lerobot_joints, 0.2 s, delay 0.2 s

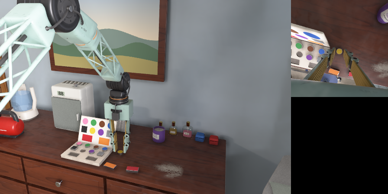R joints 3 50 83 0 46 -9, 929 -41 42, 0 0 -100, 13 -99 0, 39. Torso joints 149. Camera 13 -477 660, 89 30 -33, 32 -95 1
{"j1.pos": 2.5, "j2.pos": 50.3, "j3.pos": 83.4, "j4.pos": -0.4, "j5.pos": 46.3, "j6.pos": -9.5, "grip.pos": 22, "t1.pos": 149.2}

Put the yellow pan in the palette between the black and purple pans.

{"j1.pos": 2.6, "j2.pos": 50.8, "j3.pos": 83.7, "j4.pos": 0.1, "j5.pos": 45.5, "j6.pos": -9.9, "grip.pos": 12, "t1.pos": 149.1}
